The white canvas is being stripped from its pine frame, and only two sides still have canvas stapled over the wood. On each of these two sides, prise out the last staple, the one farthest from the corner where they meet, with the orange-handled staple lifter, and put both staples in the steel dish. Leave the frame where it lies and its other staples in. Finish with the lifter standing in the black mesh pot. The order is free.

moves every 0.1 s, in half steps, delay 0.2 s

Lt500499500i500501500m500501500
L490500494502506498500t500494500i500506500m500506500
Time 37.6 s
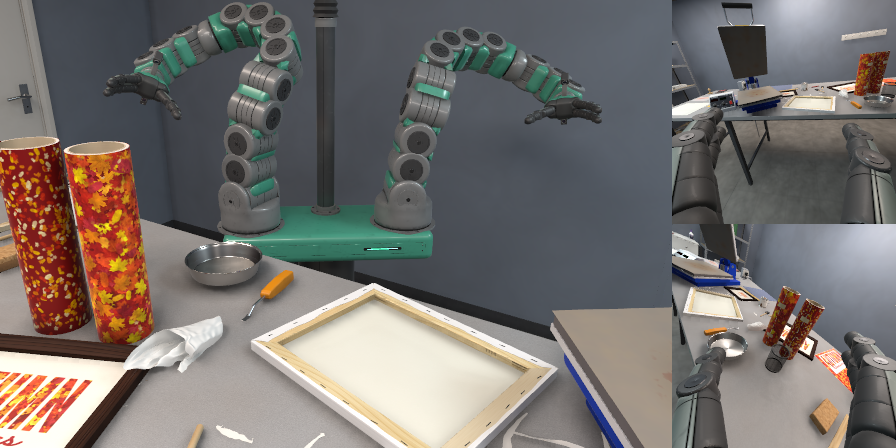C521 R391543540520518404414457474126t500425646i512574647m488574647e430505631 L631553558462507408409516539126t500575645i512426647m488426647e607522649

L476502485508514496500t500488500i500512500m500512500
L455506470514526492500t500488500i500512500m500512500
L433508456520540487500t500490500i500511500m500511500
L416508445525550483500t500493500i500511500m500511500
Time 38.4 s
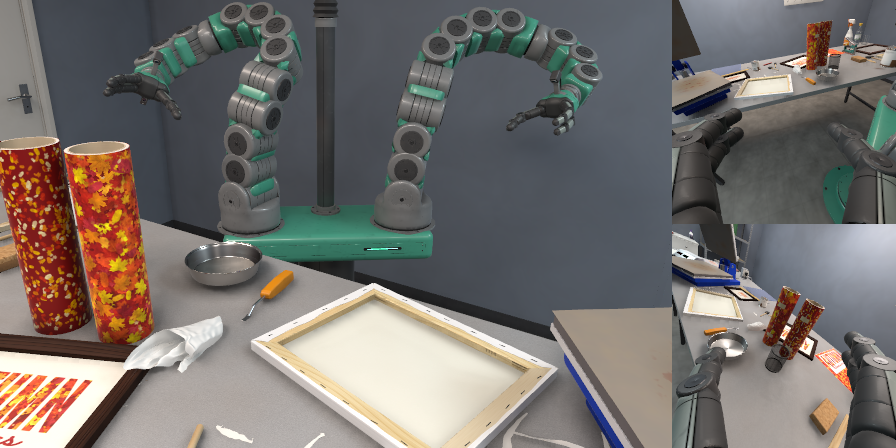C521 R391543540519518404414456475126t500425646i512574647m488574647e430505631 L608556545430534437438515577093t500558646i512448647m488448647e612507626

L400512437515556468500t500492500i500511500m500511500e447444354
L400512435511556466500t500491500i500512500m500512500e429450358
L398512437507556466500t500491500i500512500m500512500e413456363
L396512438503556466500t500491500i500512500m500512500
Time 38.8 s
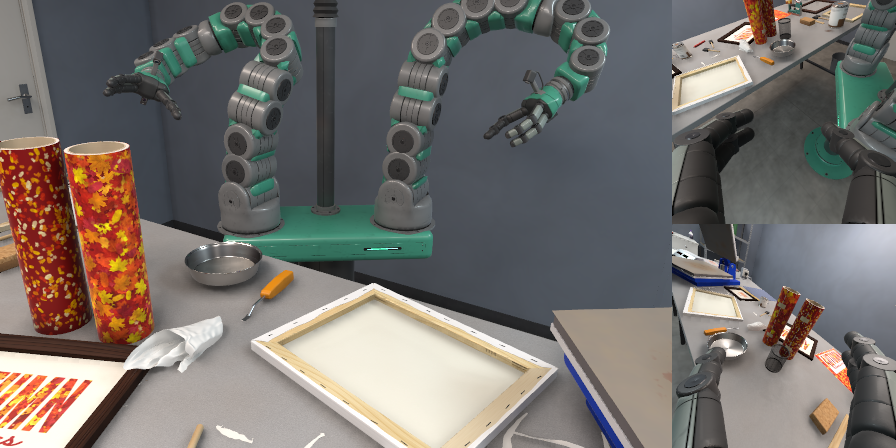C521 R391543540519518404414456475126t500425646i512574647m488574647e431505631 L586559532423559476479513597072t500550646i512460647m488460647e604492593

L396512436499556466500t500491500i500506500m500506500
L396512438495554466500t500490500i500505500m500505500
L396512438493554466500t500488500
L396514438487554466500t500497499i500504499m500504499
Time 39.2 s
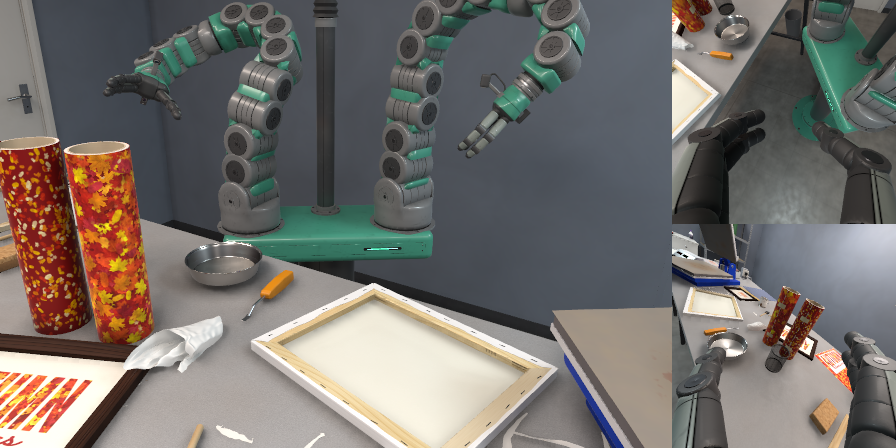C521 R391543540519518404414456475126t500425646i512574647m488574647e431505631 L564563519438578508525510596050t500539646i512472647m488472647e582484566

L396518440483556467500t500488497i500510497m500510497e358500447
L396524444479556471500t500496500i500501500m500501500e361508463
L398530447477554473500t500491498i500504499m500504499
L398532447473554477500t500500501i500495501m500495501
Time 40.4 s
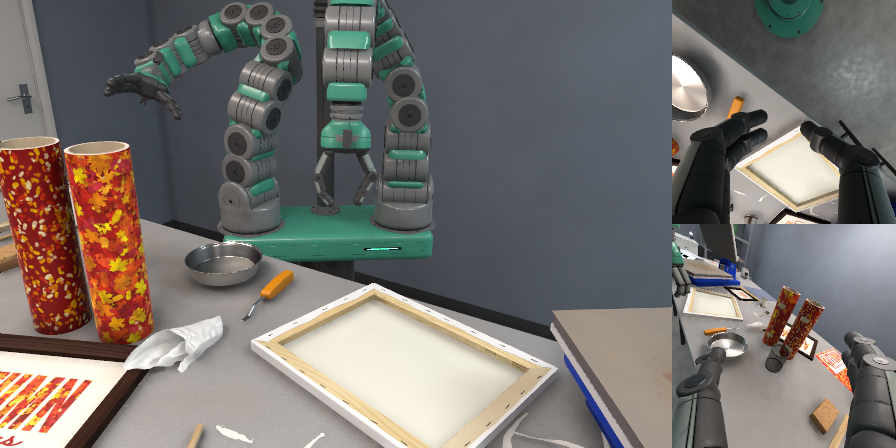C521 R391543540519518404414456475126t500425646i512574647m488574647e430505631 L498581484498599488600502500036t500527645i512474647m488474647e508491551

L408538449470542505500
L420550453478528505500
L431562458488514506500
L451558468
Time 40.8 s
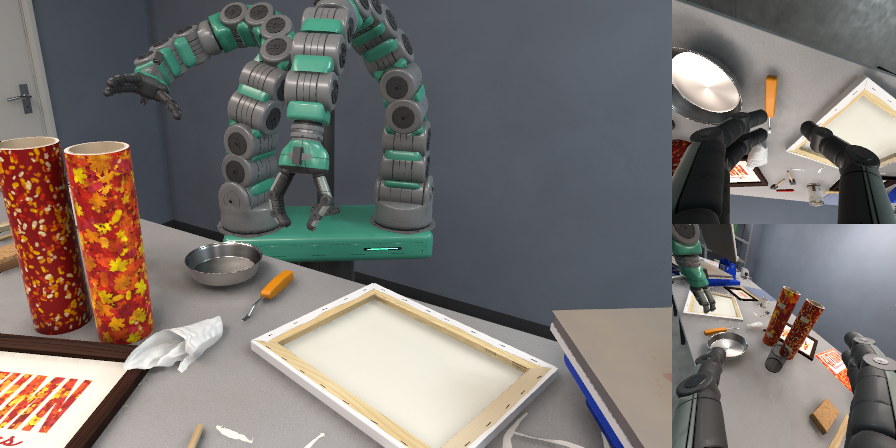C521 R391543540519518404414456475126t500425646i512574647m488574647e430505631 L477588473489594468594499465036t500527645i512474647m488474647e501495551

L471546479498500502500
L488530488
L498512494
hold
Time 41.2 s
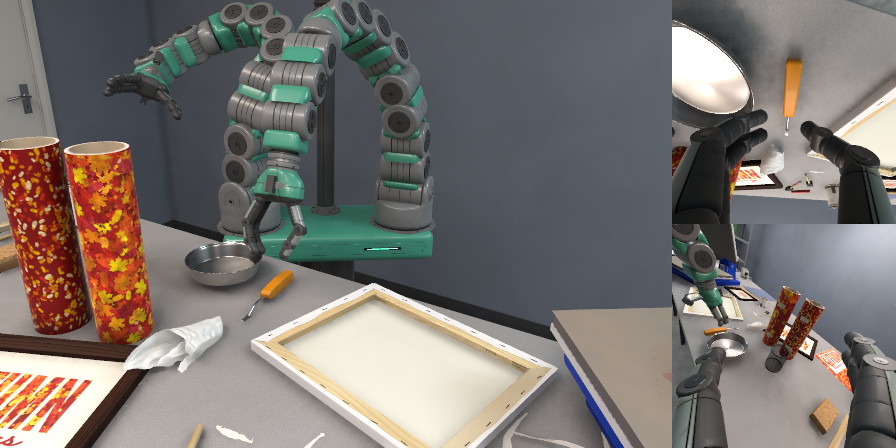C521 R391543540519518404414456475126t500425646i512574647m488574647e430505631 L467600467487593466592499461036t500527645i512474647m488474647e494503544

hold
hold
L502502498i500501500m500501500
L504510496t500498500i500502500m500502500
L506522496t500490497i500508498m500508498
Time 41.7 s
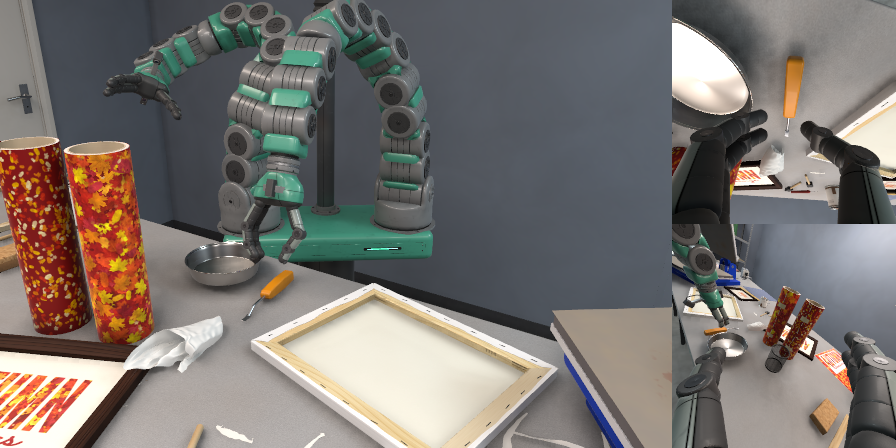C521 R391543540519518404414456474126t500425646i512574647m488574647e430505631 L467600467486593466592500462036t500527645i512474647m488474647e494503543

L508534494t500498500i500501500m500501500
L510544492t500490497i500508498m500508498
L508544494t500503502i500498501m500498501
L504542498
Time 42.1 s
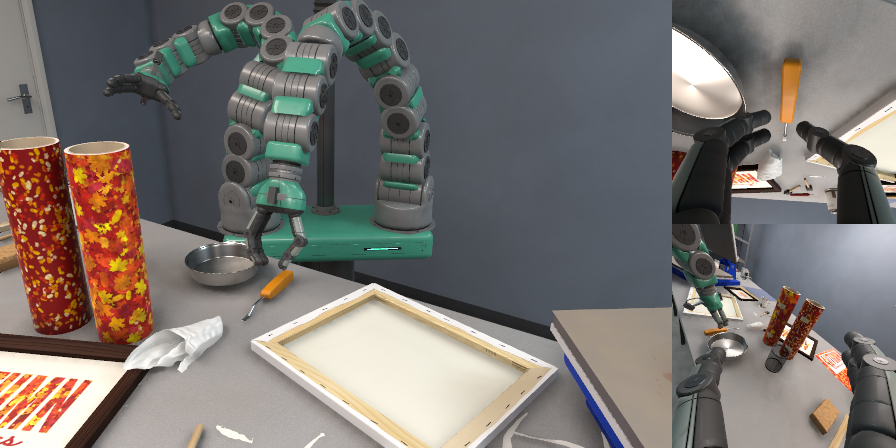C521 R391543540519518404414456474126t500425646i512574647m488574647e430505631 L468605466486593466592500462026t500521644i512479646m488479646e494505540

L502534502t500505502i500497501m500497501
L500522502
L500510500
Li500499500
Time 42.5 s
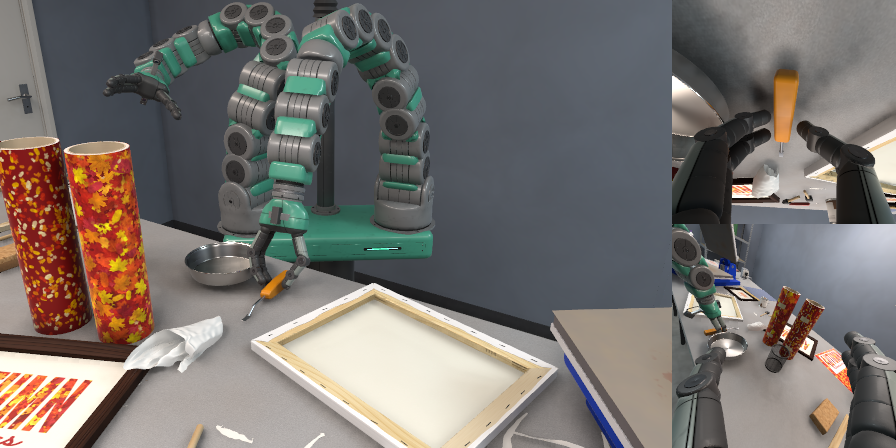C521 R391543540519518404414456475126t500425646i512574647m488574647e430505631 L470613465486593466592500462029t500523646i512478646m488478646e494509536

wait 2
Lt500495500i500504500m500505500
hold
Lt500495500
Lt500495500i500504500m500505500
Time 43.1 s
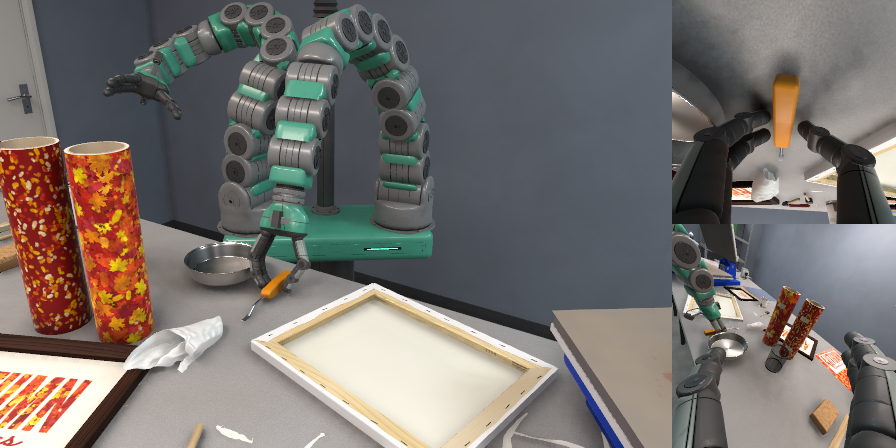C521 R391543540519518404414456474126t500425646i512574647m488574647e430505631 L470615465486593466592500462028t500523646i512478646m488478646e494510536

Lt500495500i500504500m500505500
Lt500499500m500501500
Lt500498499i500499500m500501499
Lt500488495i500507498m500509497
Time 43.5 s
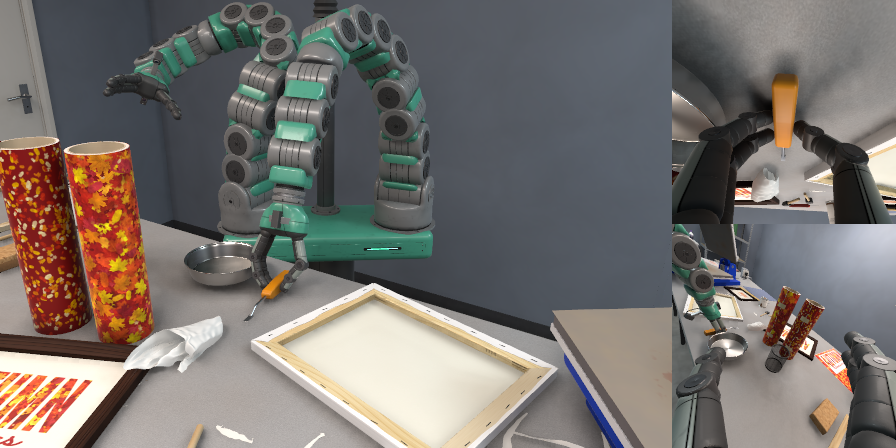C521 R391543540519518404414456474126t500425646i512574647m488574647e430505631 L470615465486593466592500462019t500518646i512482646m488483647e494510536

Lt500478489i500514494m500517493
Lt500472485i500521491m500522490
Lt500474486
Lt500475487
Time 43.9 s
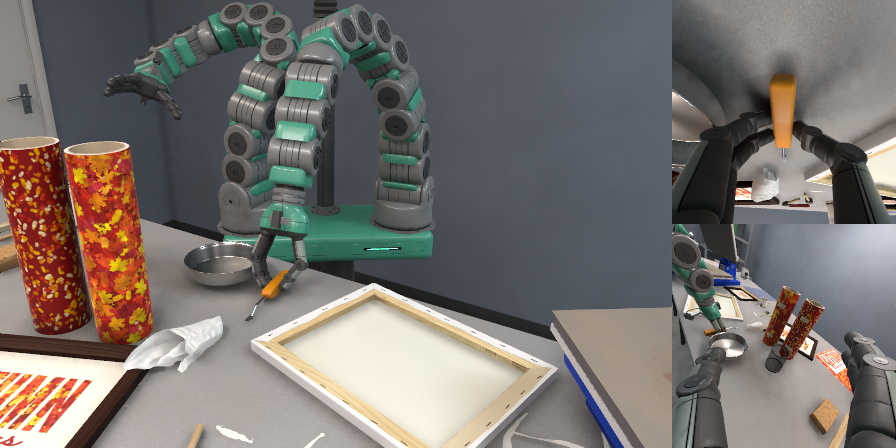C521 R391543540519518404414456474126t500425646i512574647m488574647e430505631 L470615465486593466592500462016t500516645i512483646m488483646e494510536

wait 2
R512504490504494502500t500505500i500495500m500495500 L500488500
R529508477508488504500t500511500i500489500m500489500 L504472500e499488516
R551514460512480506500t500512500i500489500m500489500 L512456496
R568520446516472511500t500510499i500489499m500489499e491474456 L522446495502502500500
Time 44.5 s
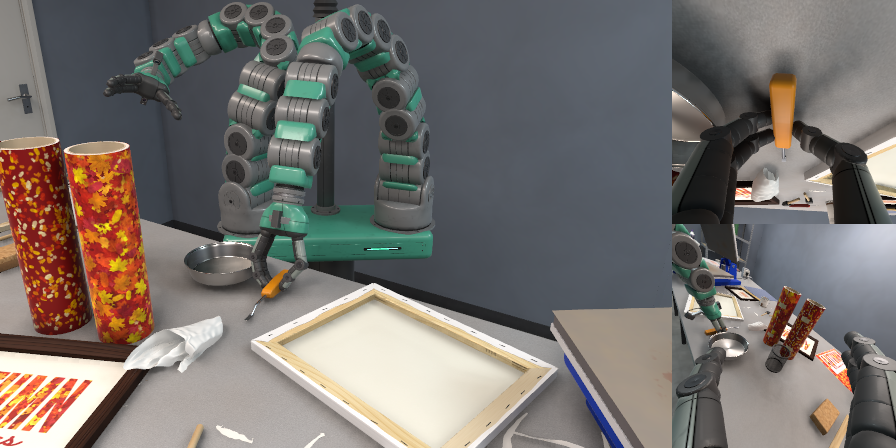C521 R392543540521519404414456473126t500426646i512573647m488573647e430504631 L470614465486593466592500462015t500515645i512483646m488484646e494509536

R574520442518470513500t500507500i500489500m500489500e494456430 L536452495504504498500
R572518444516470513500t500506500i500489500m500489500e503446408 L548462490504504498500
R564518448514474510500t500505500i500488500m500488500e505452408 L552470488506506498500
R558516454512476510500t500506500i500489500m500489500e504472434 L552476488506506498500
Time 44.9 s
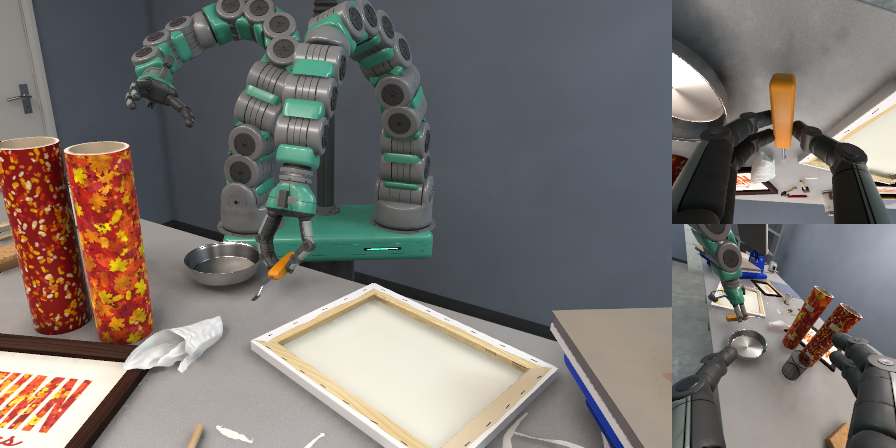C521 R406547529536531412424455453101t500440646i512558647m488558647e429498620 L474604464486593467592500460015t500515645i512483646m488484646e498504539

R555514458510478510500t500507500i500489500m500489500e501484460 L553482486506506498500
R553514460508478510500t500508500i500488500m500488500 L553486486506506498500
R551514460508480512500t500509500i500488500m500488500 L552488488506506496500
R549514460508480512500t500509500i500488500m500488500 L552490488504506496500
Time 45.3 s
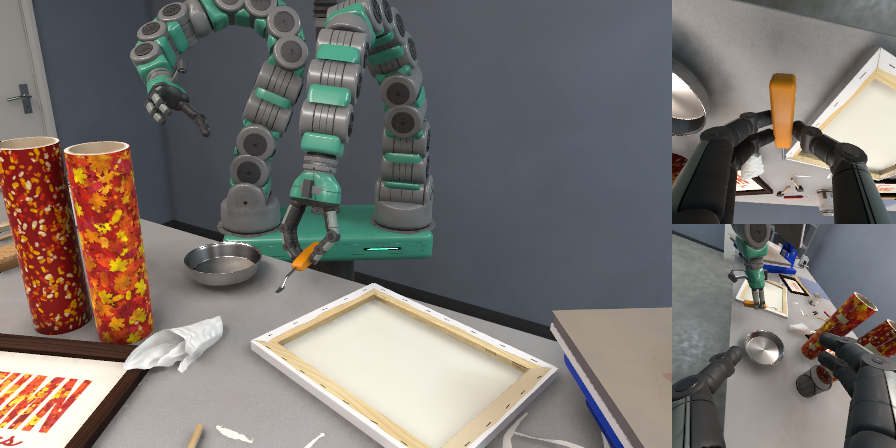C521 R419551519549543424439454435082t500446646i512545647m488545647e430491605 L486598462486595471590500456015t500515645i512483646m488484646e508500535

R549514462506480512500t500509500i500488500m500488500 L552488488504506498500
R549514462506480512500t500509500i500490500m500490500 L552488490506506498500
R551514460506482514500t500511500i500494500m500494500 L552490488506506496500
R553514460504480514500t500512500i500496500m500496500e506490454 L553490486506506496500
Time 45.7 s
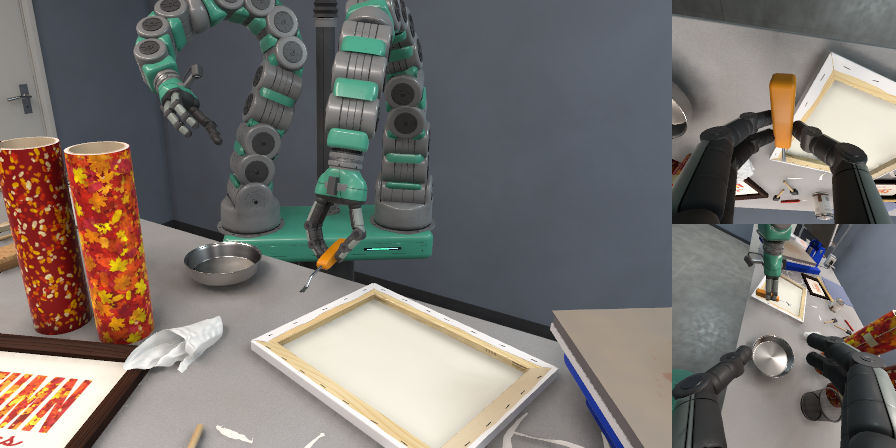C521 R430554511556551435454453424058t500457646i512531647m488531647e427489599 L497596459486596475588501452015t500515645i512483646m488484646e517498531

R553514460504480514500t500512500 L553488484504506496500
R554514456504480514500t500504499i500496499m500496499 L555490484504508496500
R558514454501478516500t500511496i500490497m500490497 L559494484506508496500
R560514454499476516500t500503499i500499499m500499499 L561498482508506496500
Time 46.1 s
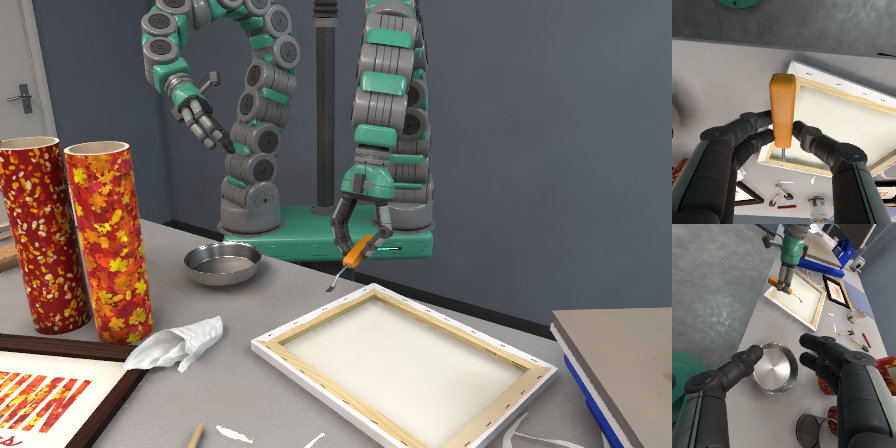C521 R442558502559560446472453417038t500470646i512525647m488525647e428487589 L509593456487597480586501448015t500515645i512483646m488484646e525497526

R564518452499476518500t500502501i500503501m500503501 L565498480506506496500
R570522444499474518500 L571498476506508496500
R576522441497470520500t500499501i500503501m500503501e543498415 L579496473508510496500
R584522435493466522500 L587498471508510494500
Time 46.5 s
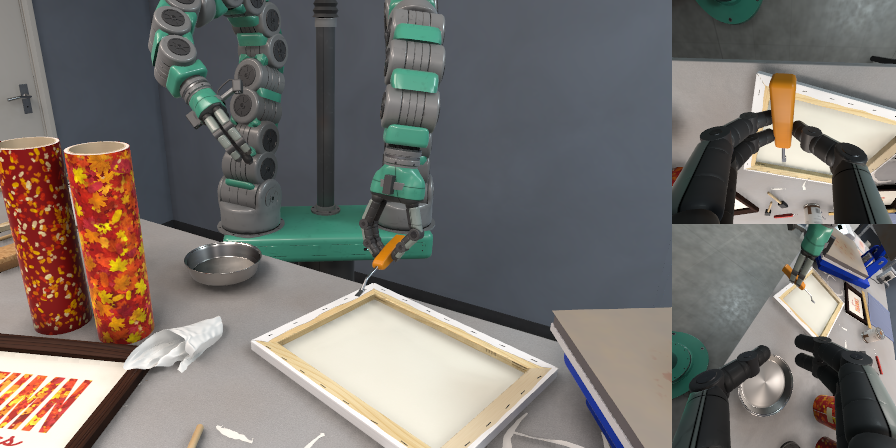C521 R455562492560568458493452413028t500476644i512521646m488521646e430485575 L522593453489598485583501444015t500515645i512483646m488484646e534497520

R590526429491464524500 L591500469508512492500
R591526425489464524500 L593500467508512492500
R589530425487464522500 L593500469508510494500
R589528425483464519500 L593500469508510492500
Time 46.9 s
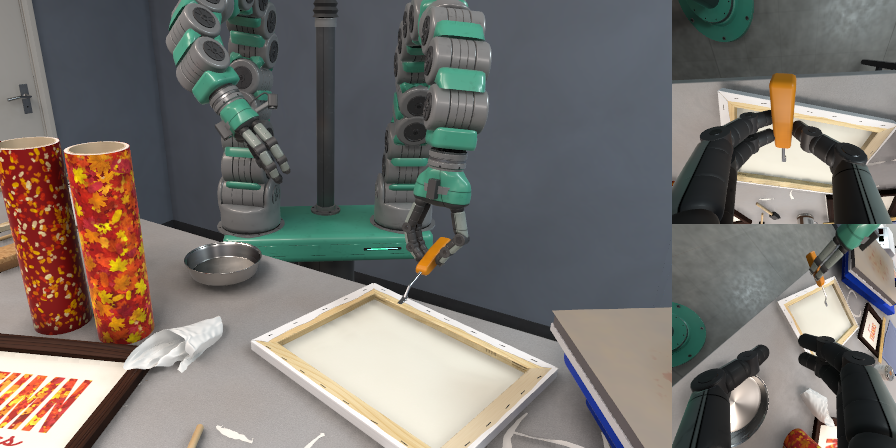C521 R473567478557577470523450416032t500475646i512524647m488524647e440485555 L540592446491599492578502437015t500515645i512483646m488484646e546500511

R589530425481464519500 L593500469508512492500
R589528423479464517500e567530422 L593498467508512492500t500476488m500522491
R587528425479464515500 L593500467506510492500
R585528425478464513500 L585504469506510492500
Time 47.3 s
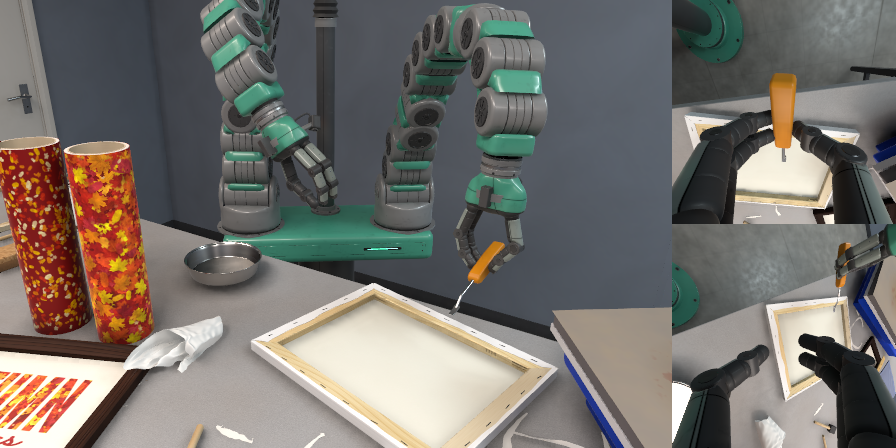C521 R492573462551583478553449432032t500475646i512524647m488524647e454489536 L561592440496600499572502431015t500515645i512483646m488484646e557505501

R587528423476464511500 L577510469506508494500
R587530423474464507500 L561514468504506496500
R587528423474464505500 L549522468
R583530425474464503500 L535524473500502498500
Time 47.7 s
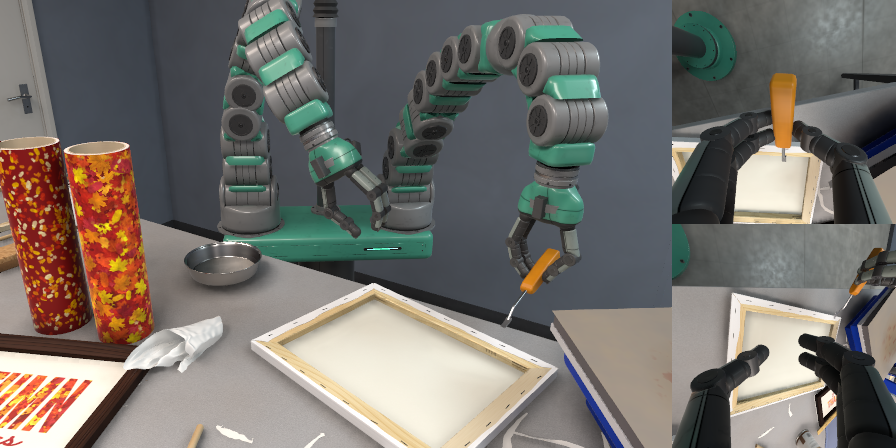C521 R512580446547585479575448458032t500475646i512524647m488524647e467497519 L579592433500600504567503426015t500515645i512483646m488484646e566514491

R583530423472464501500 L525522475
R583528423474468499500 L517516483
R583530423478472497500 L510510488
R578532429484482497500 L506504494
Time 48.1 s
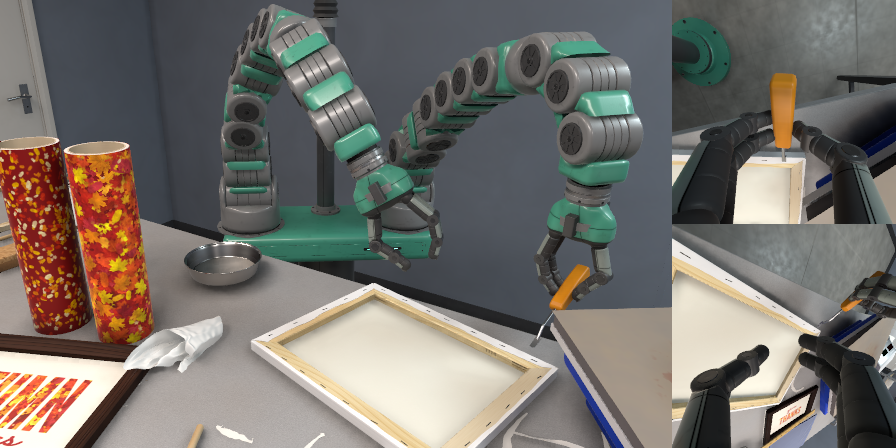C521 R532586431551583477584446490032t500475646i512524647m488524647e476508503 L588597427502600505566503425015t500515645i512483646m488484646e571522484

R572534438490490498500
R564536454
R557540466
R553538476
